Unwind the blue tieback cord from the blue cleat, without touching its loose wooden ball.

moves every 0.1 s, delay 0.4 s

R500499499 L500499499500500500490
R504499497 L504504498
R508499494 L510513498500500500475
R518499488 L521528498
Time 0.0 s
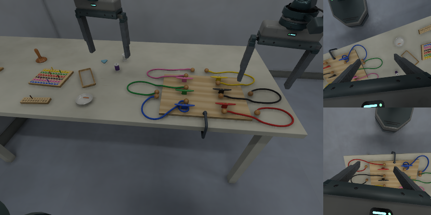C546 R580582358500600500404500527128e632528292 L454576392500600500404500527128e389521337

R527500483 L531542497500500500479
R537500477 L538553497
R544500473 L542559496501500500481e526522520
R548499470 L542563496e528523520
R549499469 L541564496501500500489e530526520
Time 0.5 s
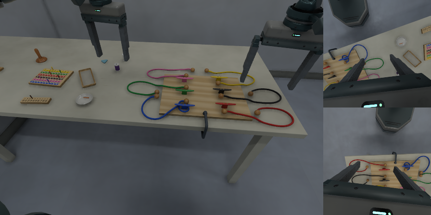C546 R585582355500600500404500528128e635529289 L460585392500600500404500527076e392524340

R548498470 L536566496e527530518
R545499472 L528568497500500499500e524533516
R538499476 L519563498e518531512
R529499481 L510554499e511528508
R518499487 L504537499e507520505
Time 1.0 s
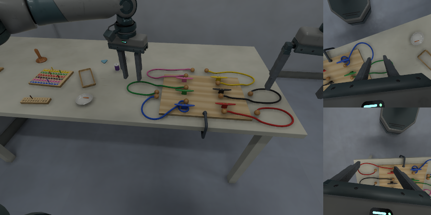C546 R601582345500600500404500527128e647531275 L474607391499600500404499527046e402533347

L500521499501500499497
hold
hold
L500500499500500500500
R500499499
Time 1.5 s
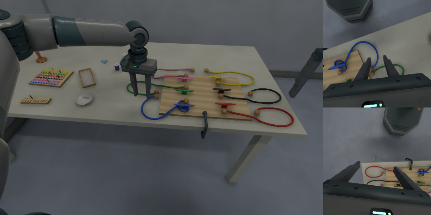C546 R612582338500600500404500528128e652533265 L479627391500600500404500527043e406542350

L500499499
hold
hold
hold
hold
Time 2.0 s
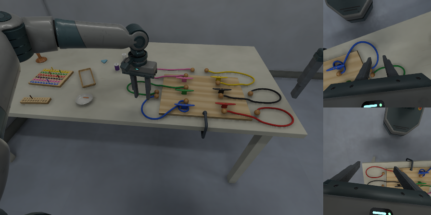C546 R613582338500600500404500528128e653532265 L479627391500600500404500527043e406542350

R499498498 L499498499
hold
L499498498
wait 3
L499510500
L499520500500501500495
L499529500
L499530500500501500496
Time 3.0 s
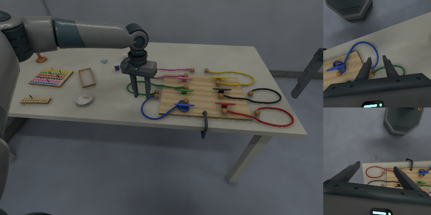C546 R613582338500600500404500528128e653532265 L479627391500600500404500527043e405542350

L499525500
R499499499 L499518499
L500510500
hold
hold
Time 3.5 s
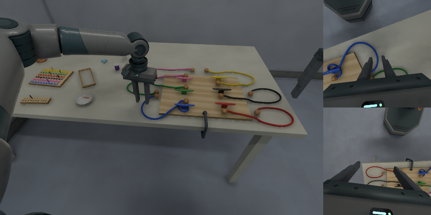C546 R613582338500600500404500528128e653532265 L478636391500600499404500528034e406547351

hold
hold
L499499499500500500466
hold
hold
hold
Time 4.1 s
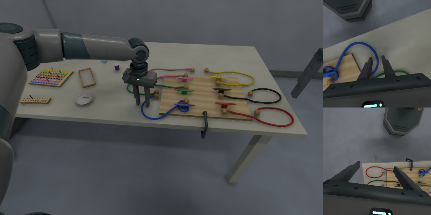C546 R613582338500600500404500528128e653532265 L478639391500600500404500528034e407549351

L500499499
hold
hold
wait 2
L499490499
L499480499e501489500
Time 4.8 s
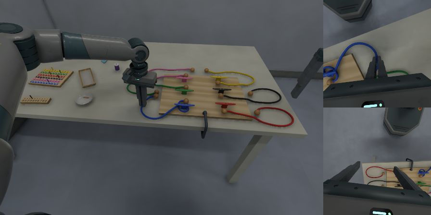C546 R613582338500600500404500528128e653532265 L478639391500600500404500528007e407549351

L500466499e500481499
L500456499
L502447500
L505441501
L510437503
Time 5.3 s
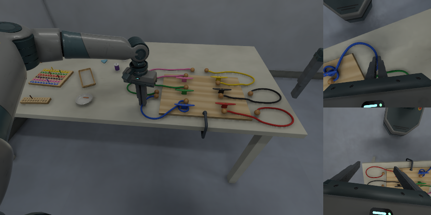C546 R613582338500600500404500528128e653532265 L478636391500600500404500528007e406546351

L516435506e519469502
L525436509e529468504
L533438512e539469506
L541442515e548473507
L547446517e557476508
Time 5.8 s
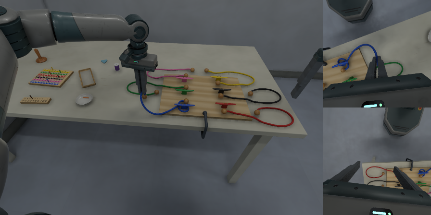C546 R613582338500600500404500528128e653532265 L480615392500600500404500528007e407536350

L552451518501500500500e563479507
L557456519e568482504
L561461517502500499500
L564465515503500499500
L567470511505500498500
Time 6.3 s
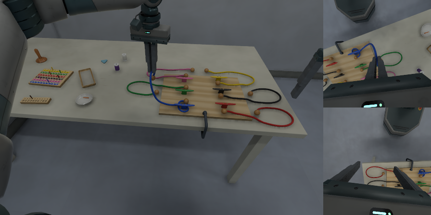C546 R613582338500600500404500528128e653532265 L495592398500600499404500528007e425525352

L569475506506500497500
L570480500507500496500e562494490
L571484493507500495500e559495489
L570489485506500495500e554495487
L568492477504500496500
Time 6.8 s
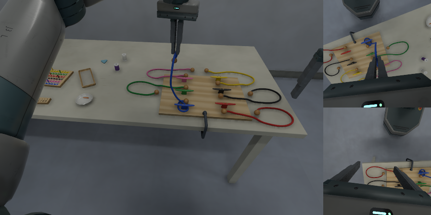C546 R613582338500600500404500528128e652532265 L522577404501600503404500528007e452520352

L564496467
L559500458500500498500
L551503451499500499500
L543506448498500500500
L532505453497500500500e523500491
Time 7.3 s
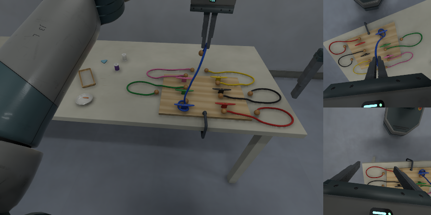C546 R612582338500600500404500528128e652532265 L546573400506599509404503528007e473517347

L522505462
L512502476498500500500
hold
hold
hold
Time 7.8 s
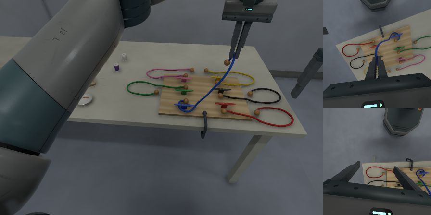C546 R612582338500600500404500528128e652532265 L565575382506600507404504528007e483517343

hold
L499499498
hold
hold
hold
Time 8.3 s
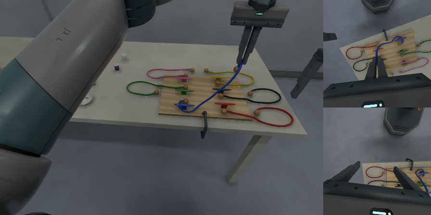C546 R612582338500600500404500528128e652532265 L567576378506600506404504528007e484517343

hold
hold
hold
hold
hold
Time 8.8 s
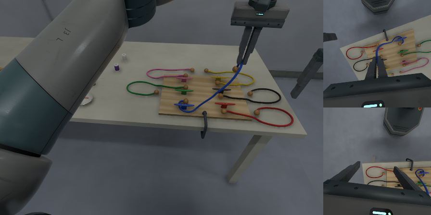C546 R612582338500600500404500528128e652532265 L567576378506600506404504528007e484517343

L494496492
L489493483499500501500
L481487469498500502500
L472481459497500503500
L462475455496500504500e466478502
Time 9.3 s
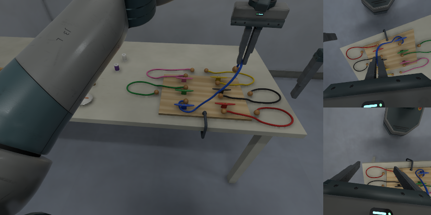C546 R612582338500600500404500528128e652532265 L567576378506600506404504528007e483517343

L451470457495500504500e459476502
L442468466495500504500e452477502
L436467477e446480503
L431468488e441483503
L429470496e438487502
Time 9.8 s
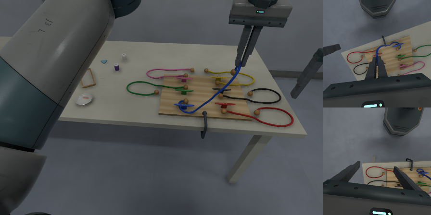C546 R612582338500600500404500528128e652532265 L559570366503600504404502528007e471509344

L427473502e437491500
L425478506e436496499
L424483508e435500497
L423488509e435504496
L424494510e436508495
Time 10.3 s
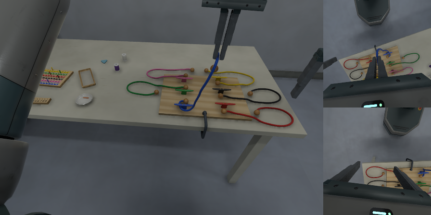C546 R612582338500600500404500528128e652533265 L534558359501600501404500528007e448502345

L424499512e437512493
L425505514e439516492
L426510516e441520491
L428515520e445523491
L430519524e449525490
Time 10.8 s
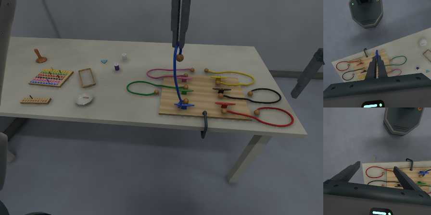C546 R613582338500600500404500528128e653532265 L503553363501600501404500528007e421503343

L434523529e456526491
L438526534500499501500e462527492
L443530538e470527495
L448533542e477525497
L453536546
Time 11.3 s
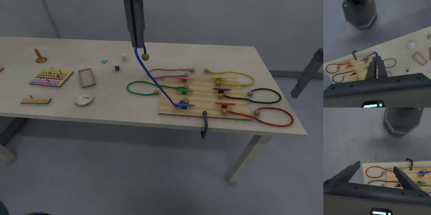C546 R613582338500600500404500528128e653532265 L476559372501600500404501528007e399511339

L457538548
L462540549
L466543550
L470546551
L474548551
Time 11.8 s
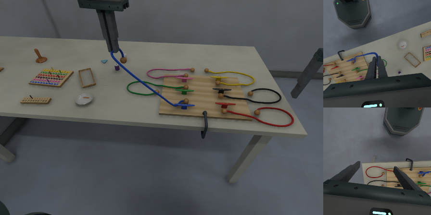C546 R613582338500600500404500528128e653532265 L457570387500600499404501527007e389522338

L477551549e517524515
L480554547e520525516
L482556543e521525515
L484558538
L486558529
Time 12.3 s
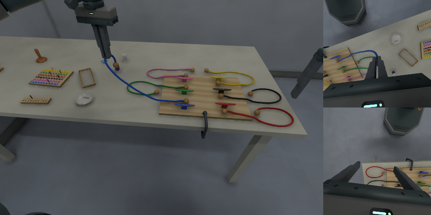C546 R613582338500600500404500528128e653532265 L444590408500600499404501527007e392531342

L489556519
L491552508
L493548499
L494543492
L495539487e491518496
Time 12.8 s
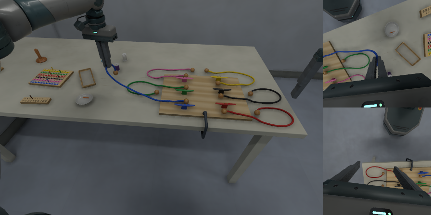C546 R613582338500600500404500528128e653532265 L437613422500600499404500527007e398542347

L496534484e489515495
L496531483e490511496
L497527483
L497522485
L498514489
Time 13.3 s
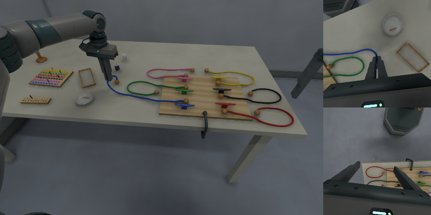C546 R613582338500600500404500528128e653533265 L435630420500600500404500527007e395550346

L499507494
hold
hold
hold
L500499499500500500524
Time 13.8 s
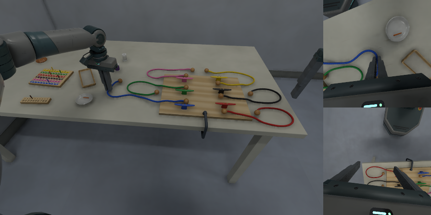C546 R613582338500600500404500528128e653532265 L434638416500600500404500527007e391553344

hold
hold
L500498499
L500497499500500500503
L500489499
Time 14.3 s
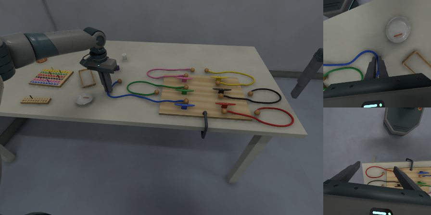C546 R613582338500600500404500528128e653532265 L434639415500600500404500527031e391553344

L500479498500500500509
L500464497
L500451495500500500522
L500443489
L501440482500500500524e489474492
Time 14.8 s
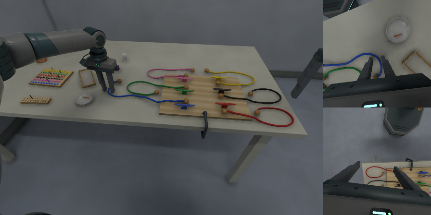C546 R613582338500600500404500528128e653532265 L434637415500600500404500527043e391552343

L501440476e487473490
L501442473500500500512e486473488
L501450475
L501461479
L501475487
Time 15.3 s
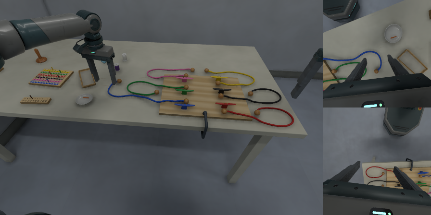C546 R613582338500600500404500528128e653532265 L434619412500600500404500527089e386543340

hold
hold
hold
L500498498
hold
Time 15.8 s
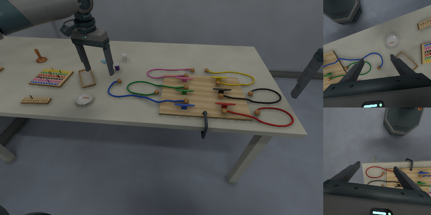C546 R613582338500600500404500528128e653533265 L435602405500600501404500527101e382537337

hold
hold
hold
hold
hold
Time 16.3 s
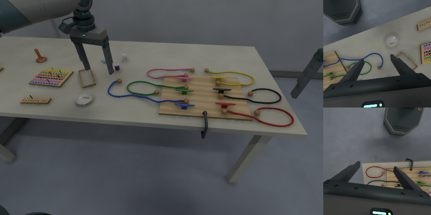C546 R613582338500600500404500528128e653532265 L435601404500600500404500527101e382537337

hold
hold
hold
hold
hold
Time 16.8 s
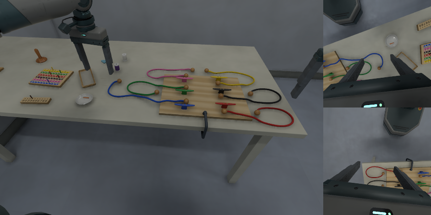C546 R613582338500600500404500528128e653532265 L435601404500600500404500527101e382537337

done
